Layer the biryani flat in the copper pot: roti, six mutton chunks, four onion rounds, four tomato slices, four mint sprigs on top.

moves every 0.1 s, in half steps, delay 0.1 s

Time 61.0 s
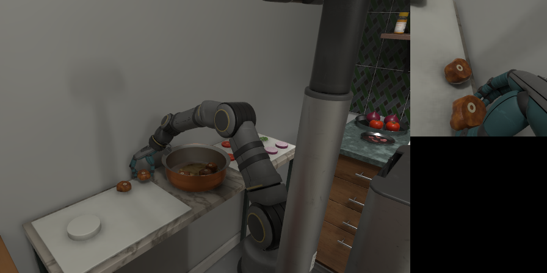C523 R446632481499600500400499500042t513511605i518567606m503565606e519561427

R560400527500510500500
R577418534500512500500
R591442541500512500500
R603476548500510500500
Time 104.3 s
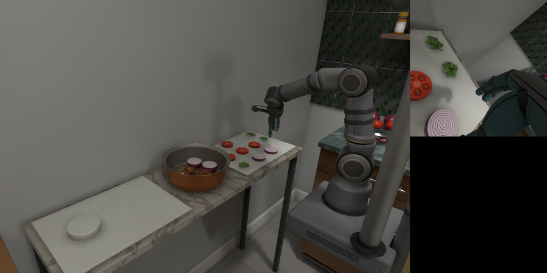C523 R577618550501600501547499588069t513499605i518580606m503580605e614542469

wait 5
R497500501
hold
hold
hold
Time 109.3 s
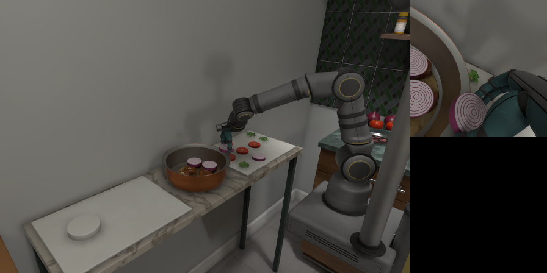C523 R520617502500600502474499597054t513506605i517573605m503572605e604544464

R409498424499464502500
R415500429500468500500
R436500447499474502500
R456500465499484502500
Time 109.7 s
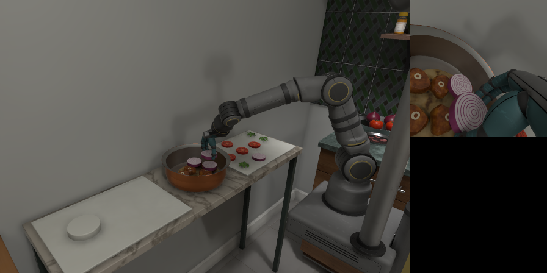C523 R503617488500600502454499589054t513506605i517573605m503572605e595548463

R479498484499492502500
R492498494
hold
hold
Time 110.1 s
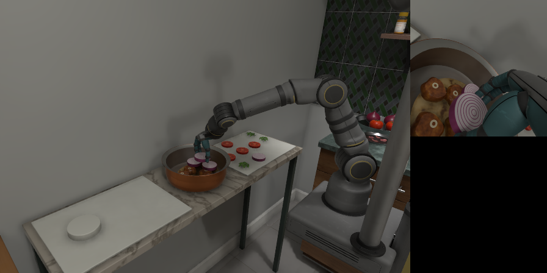C523 R499617485499600501449498586054t513506605i517573605m503572605e591550463

Rt499505500
hold
hold
R503498503
hold
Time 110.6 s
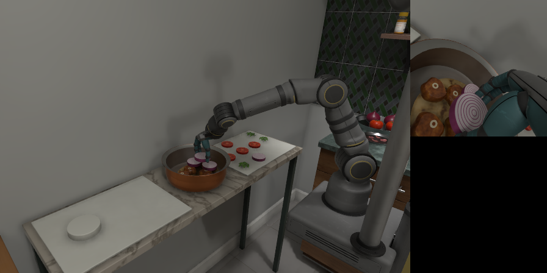C523 R499617485499600501449498586054t512506605i517573605m503572605e591549463

R503498503
hold
hold
R501510503
R501522503
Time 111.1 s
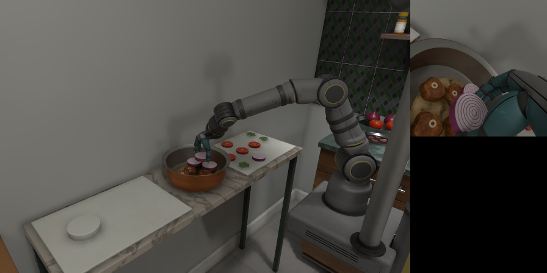C523 R499617485499600501449498586054t512506605i517573605m503572605e591549463

R501544503
R502560501
R502566501
R500558500
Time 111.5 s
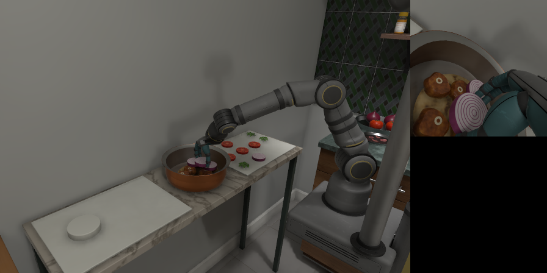C523 R499624485499600501449498586054t512506605i517573605m503572605e590550463

R501542503
R501530503t500503500i500497500
R501516503t500501500i500499500m500499500
Rt500499500i500501500m500501500
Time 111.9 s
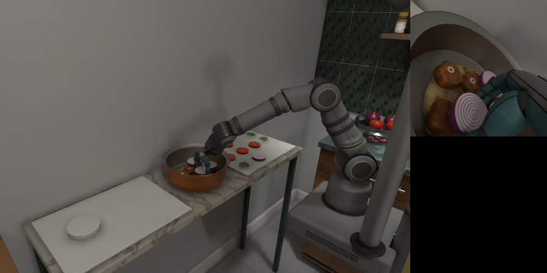C523 R499633485499600501449498586054t512506605i517573605m503572605e587552463

Rt500499500i500502500m500502500
Rt500498500i500502500m500503500
Rt500497500i500503500m500503500
Rt500496500i500504500m500504500
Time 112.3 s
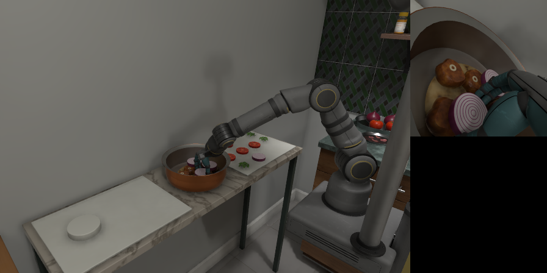C523 R499634485499600501449498586057t512505605i518575605m503574605e586552463

Ri500503500
hold
hold
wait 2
R502486501
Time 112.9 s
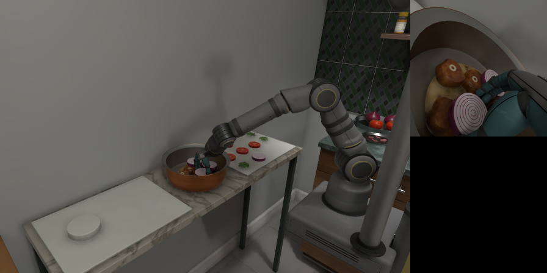C523 R499633485499600501449498586064t512501605i518578605m503578605e586552463

R506470505t501498500i500502500m501503500
R528454521500510500500
R552444541500522500500
R575442558500534500500t500499500
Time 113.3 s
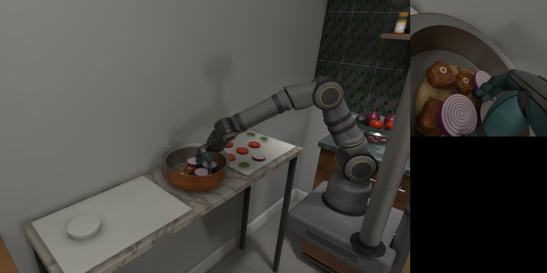C523 R502628487499600501452498588068t513499605i518580606m504580606e589551463

R586444567500538500500
R593454572500540500500
R594466575498542499500
R597480576499542497500
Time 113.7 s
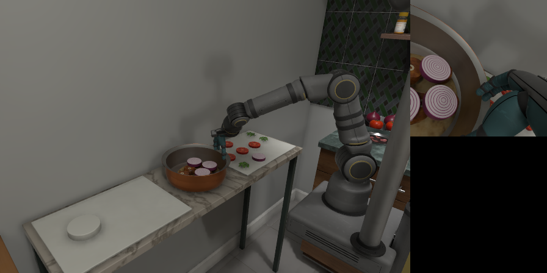C523 R518618499499600502474498597069t513499605i518580606m504580605e600546464

R599492577499542497500
R601498578501542498500
R599502577500540500500
R599504577500540500500
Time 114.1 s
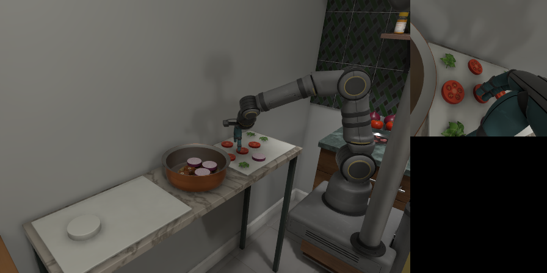C523 R536617513500600501501499600069t513499605i518580606m504580605e608543464

R599506577501540498500
R596506574501540498500
R588506568501536498500
R569504553500528500500
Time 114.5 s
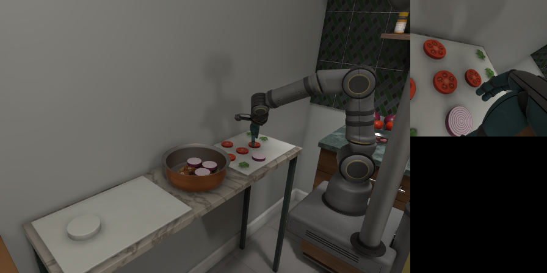C523 R554618527500600501526499597069t513499605i518580606m504580605e613542465

R545502536500520500500
R522500519
R509500509
hold
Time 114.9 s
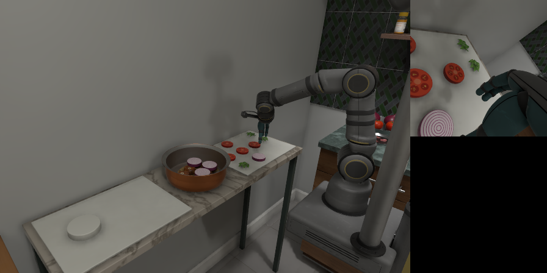C523 R562618533500600501537499593069t513499605i518580606m504580605e614542466

hold
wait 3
R498502499
hold
hold
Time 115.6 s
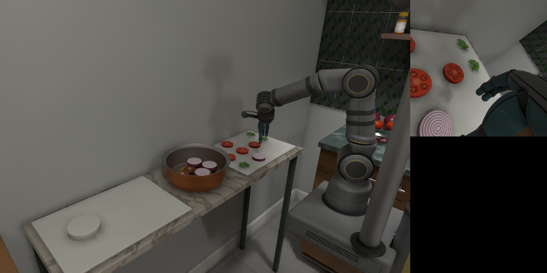C523 R562618533500600501537499593069t513499605i518580606m504580605e614542466

hold
R497512501
R496528500
R494556499
R492578499
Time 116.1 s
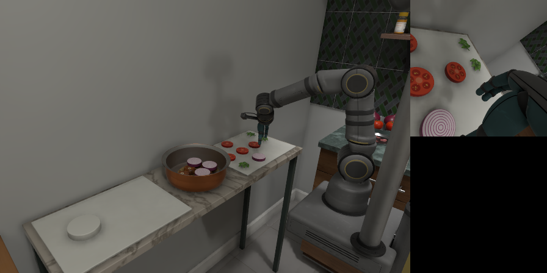C523 R561621533500600501537499593069t513499605i518580606m504580605e613542466

R494584499
R496576498
R500556500
R500538500
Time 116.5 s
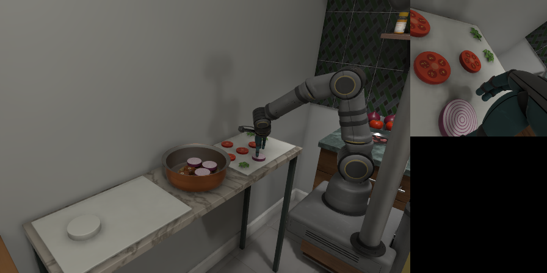C523 R560635532501600501537499593069t513499605i518580606m504580605e606544469

R501518503
hold
hold
R500500500t500503500i500498500m500498500
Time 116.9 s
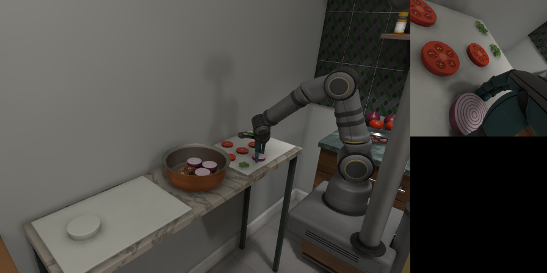C523 R560640532500600501537499593069t513499605i518580606m504580605e603545470

Rt500508500i500492500m500492500
Rt500512500i500489500m500488500
Rt500504500i500499500m500496500
Rt500504500i500499500
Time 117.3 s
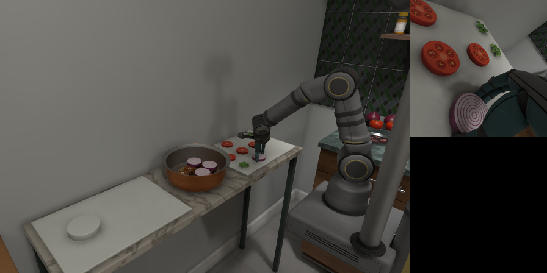C523 R560640532500600501537499593055t513505605i518573606m504572606e603545470

hold
Rt500505500i500497500m500499500
Ri500496500
hold
Rt500505500
Rm500498500
hold
R501498503
R499486502
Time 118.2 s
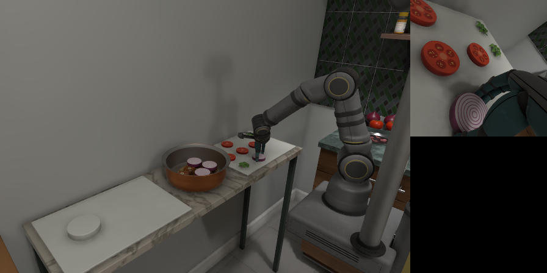C523 R560640532500600501537499593054t513506605i518573605m504573606e603545470

R494472499
R475452487500492500500
R451438473500482500500
R429428462500474500500
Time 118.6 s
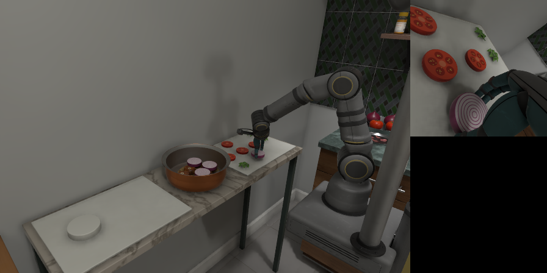C523 R559636532500600501536499593054t513506605i518573605m504573606e605544469

R417428456500470500500
R409434453500468500500
R406444451500468500500
R400458449500468500500
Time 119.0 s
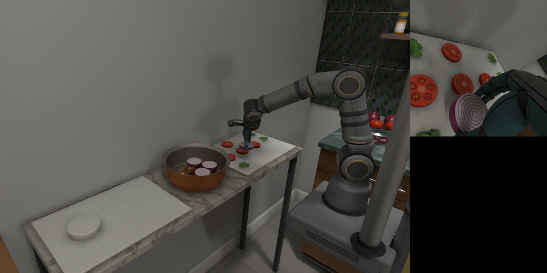C523 R544623524500600502518498598054t513506605i518573605m504573606e607544467

R395474446500468500500
R394486444500466500500
R392494443499466502500
R392498443499468502500
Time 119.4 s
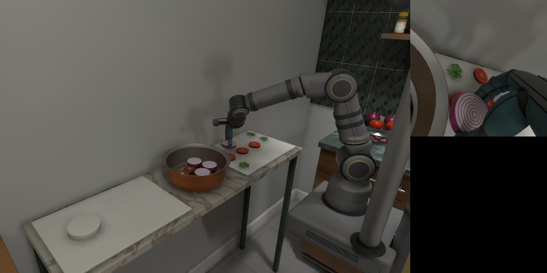C523 R523617512500600502495498600054t513506605i518573605m504573606e600546466

R392500443499468502500
R392500443500468500500
R394500444500466500500
R397500445499468502500
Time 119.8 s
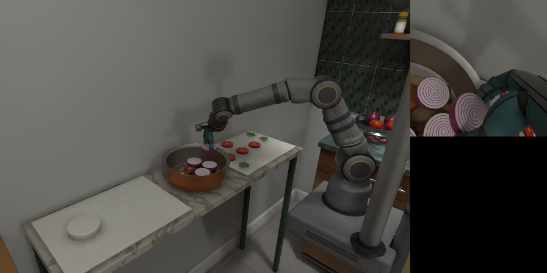C523 R502617501500600502474499597054t513506604i518573605m504573606e589551466

R406500451499472502500
R427498463499478502500
R452498476499484502500
R477498488t502505500i500496500
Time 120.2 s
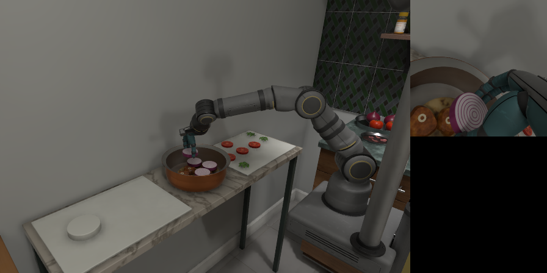C523 R486617493500600501459499591054t513506605i518573605m504573606e578559466

hold
hold
hold
hold
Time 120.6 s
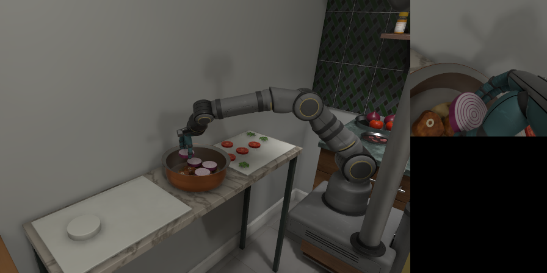C523 R484617492499600501456499590054t514507605i518573605m504573606e577561466

Rt499505500
hold
R503498503
hold
hold
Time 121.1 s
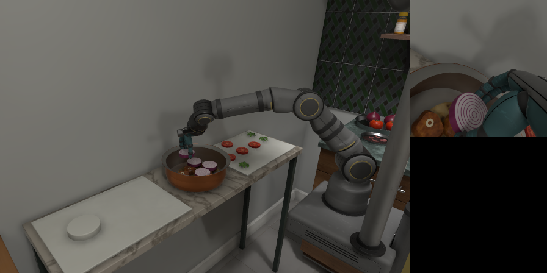C523 R484617492499600501456499590054t513507605i518573605m504573606e577560466

hold
R501508503
R501522503
R501544503
R502562501
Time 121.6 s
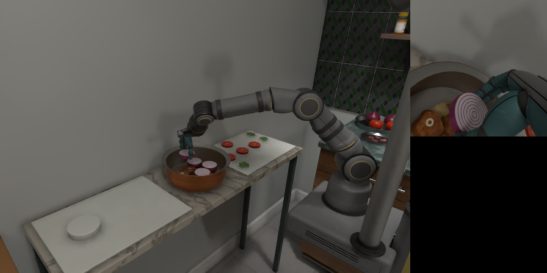C523 R485618492499600501457499590054t513507605i518573605m504573606e577561466

R502564501
R502558501
R501542503
R501530503t500503500i500497500
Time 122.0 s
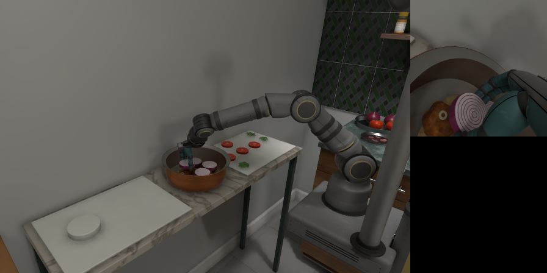C523 R485629492499600501456499590054t513507605i518573605m504573606e575562465

Rt500501500i500499500m500499500
R502506501t500499500i500501500m500501500
Rt500499500i500502500m500502500
Rt500498500i500502500m500503500
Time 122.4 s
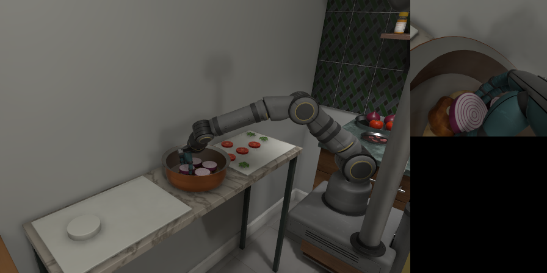C523 R485633492499600501456499590055t513506604i518574605m504573606e574563465

Rt500497500i500503500m500503500
Rt500496500i500504500m500504500
Rt500496500i500502500
Ri500501500
hold
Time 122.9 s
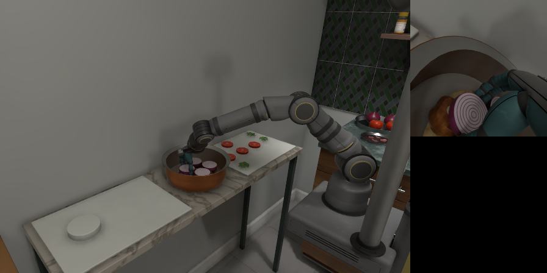C523 R485633492499600501456499590064t513501605i518578605m504578606e574563465

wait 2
R501484503
R507466510t500499500i500501500m500501500
R521450536500508500500
R539444565500516500500
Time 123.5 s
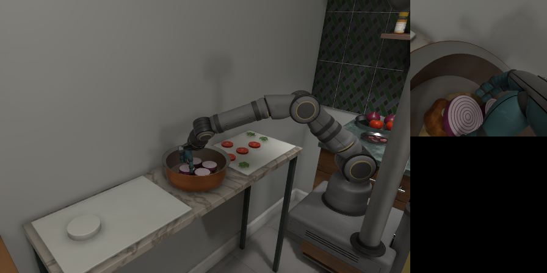C523 R485630493499600501457499590066t513500605i518578605m504579606e575563465

R554442590500522500500
R561446599500524500500
R565456606500524500500
R567466609500524500500
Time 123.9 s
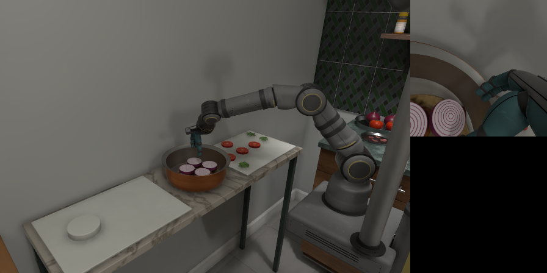C523 R495620509499600501469499595067t513499604i518579605m504579606e580558469

R568480613500524500500
R569492614501526498500
R569500614501526498500
R569504614500526500500
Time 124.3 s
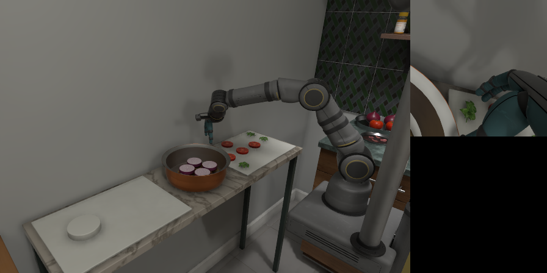C523 R507617529500600501485499599067t513499604i518579605m504579606e585555474

R569504614500524500500
R568504613500524500500
R567506609500524500500
R562506602500522500500
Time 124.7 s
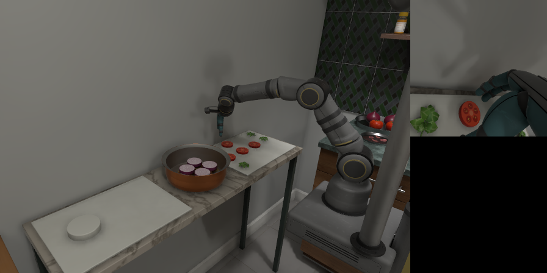C523 R520617550500600501500499600067t513499604i518579605m504579606e587556480

R549504581500518500500
R533502554500512500500
R518502528
R508500512
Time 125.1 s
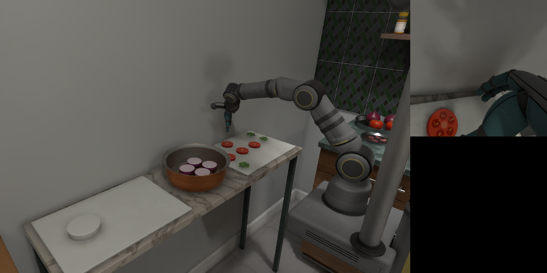C523 R528618564500600501511499599067t513499604i518579605m504579606e586559486

hold
hold
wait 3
R499500497
hold
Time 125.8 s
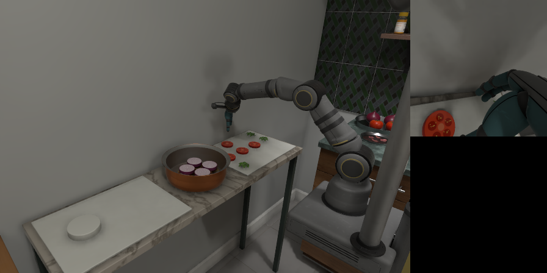C523 R528618564500600501511499599067t513499604i518579605m504579606e586559487

hold
hold
R501512503
R501528503
R501558503
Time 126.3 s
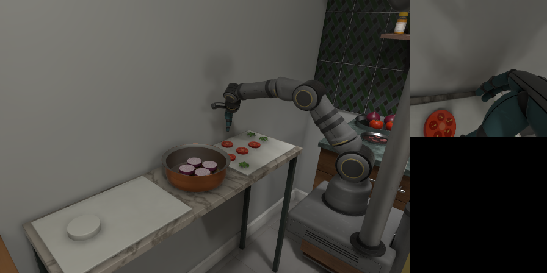C523 R528619564500600501511499599067t513499604i518579605m504579606e586559487

R501580503
R502586501
R500574500
R500554500
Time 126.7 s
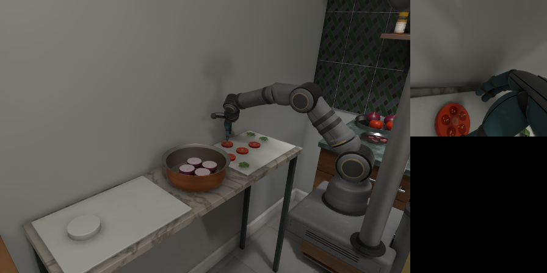C523 R528632565500600501511499599067t513499604i518579605m504579606e584562488

R500538500
R502520501
hold
hold
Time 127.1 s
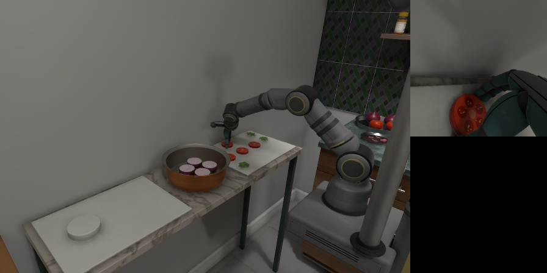C523 R528640564500600501511499599067t513499604i518579605m504579606e582564488

Rt500503500i500498500m500498500
Rt500505500i500496500m500492500
Rt500505500i500496500m500495500
Rt500505500i500496500m500495500
Rt500505500i500496500m500496500
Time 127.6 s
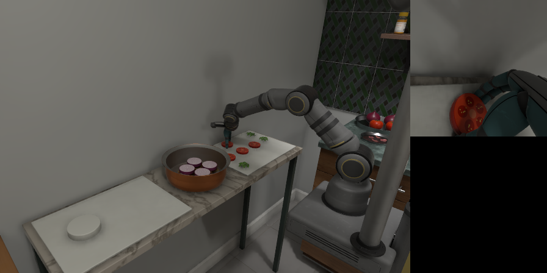C523 R528640564500600501511499599056t513505605i518574605m504573606e582564488

Rt500505500i500495500
Rt500502500i500499500m500499499
Rt500503500i500499500m500499499
Ri500499500
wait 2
R500486500
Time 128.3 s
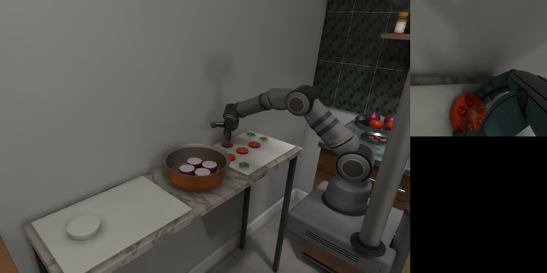C523 R528640564500600501511499599053t513506604i518573605m504572605e582564488

R496468494
R481448469500494500500
R464436442500488500500i500498500e516470474
R450432421500484500500t500503500
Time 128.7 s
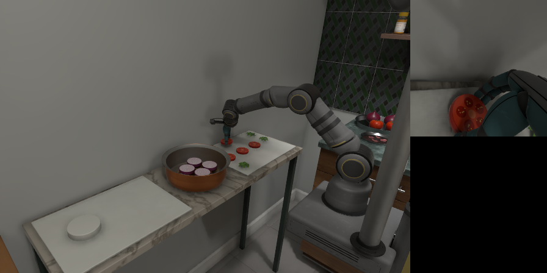C523 R526634561500600501509499600053t513507604i518573605m504572605e583562487

R445432412500482500500
R441438406500480500500
R438444402500480500500
R436456397500480500500m500498500
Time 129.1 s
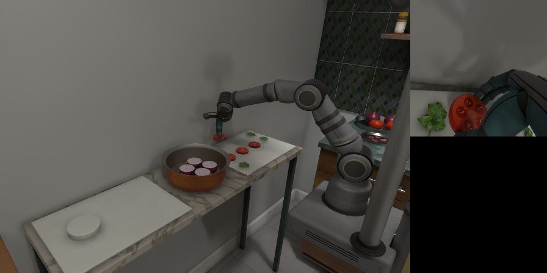C523 R516622545500600501497499600053t513507604i518572605m504571605e585557480

R434468394500480500500
R432484393500480500500
R432494393500480500500
R433498395498480499500
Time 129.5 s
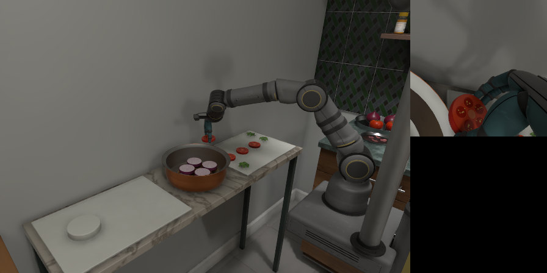C523 R503617525500600502485498599052t513507604i518572605m504571605e584556474

R438498402498482499500
R453500424500486500500
R468500449500490500500
R484500473
